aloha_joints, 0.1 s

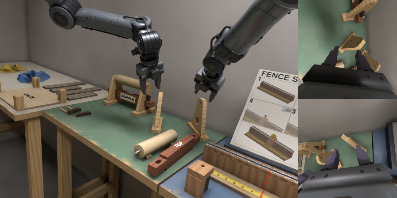R joints 48 37 -86 81 -14 -21 -81, 589 -123 204, 57 38 -73, 20 -92 -33, 54. L joints 33 14 -63 83 -58 -82 9, 471 58 198, 42 22 -88, 88 -33 34, 54. Torso joints 786. Base. Camera -199 -524 418, 72 63 -29, 68 -73 10
[0.576, 0.240, -1.101, 1.451, -1.015, -1.431, 0.159, 0.57, 0.839, 0.654, -1.495, 1.413, -0.241, -0.359, -1.415, 0.57, 0.786, 0.000, 0.000, 0.000]

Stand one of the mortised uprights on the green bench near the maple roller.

[0.667, 0.165, -1.197, 1.306, -1.075, -1.371, -0.001, 0.57, 0.929, 0.628, -1.592, 1.313, -0.318, -0.227, -1.645, 0.57, 0.786, 0.000, 0.000, 0.000]
